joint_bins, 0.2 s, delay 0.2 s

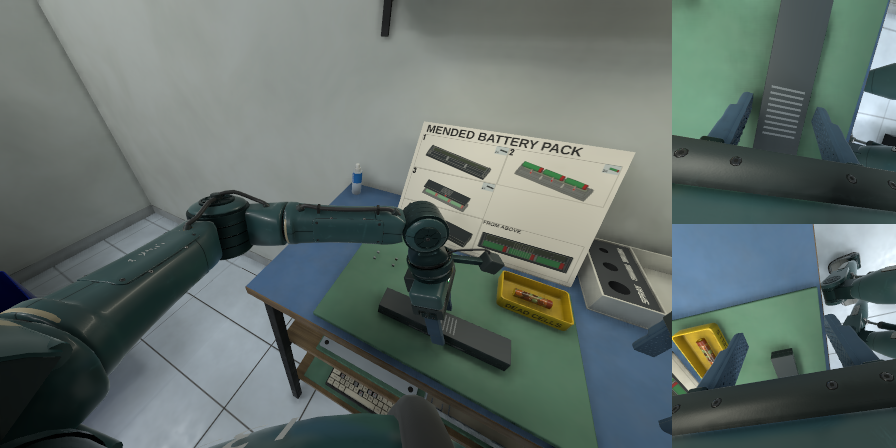R joints 123 80 -113 132 -80 93 -24, 317 -309 146, 0 0 -100, -97 25 0, 85. L joints 75 11 -85 92 84 -73 155, 402 -98 39, -9 -36 -93, -97 24 0, 66. Torso joints 326. Base. Camera 112 23 466, 75 21 -63, 27 -96 0

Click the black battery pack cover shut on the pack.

128 128 128 128 128 128 128 197 135 145 137 145 138 118 129 176 128 128 128 128
